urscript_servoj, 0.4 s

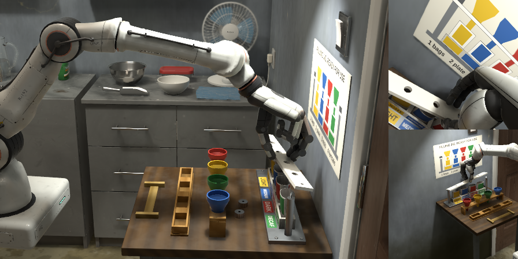R joints -5 30 72 -16 44 -11, 827 70 154, 7 -8 -99, 99 10 6, 32, tips 20 40 176, 33 90 177, 9 96 178, -15 61 79, -31 59 72. Torso joints 375. Base. Camera 754 -1206 694, -12 93 -35, 99 13 1
servoj([-0.0870, 0.5199, 1.2535, -0.2874, 0.7680, -0.1919])
rq_move(196)
set_thumb([0.020, 0.040, 0.176])
set_index([0.033, 0.090, 0.177])
set_middle([0.009, 0.096, 0.178])
set_ring([-0.015, 0.061, 0.079])
set_little([-0.031, 0.059, 0.072])
set_torso([0.375])
set_base([0.000, 0.000, 0.0000])

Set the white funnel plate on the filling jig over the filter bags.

servoj([-0.0745, 0.4313, 1.4337, -0.1887, 0.5184, -0.1233])
rq_move(225)
set_thumb([0.027, 0.071, 0.166])
set_index([0.032, 0.081, 0.174])
set_middle([0.008, 0.073, 0.167])
set_base([0.000, 0.000, 0.0001])
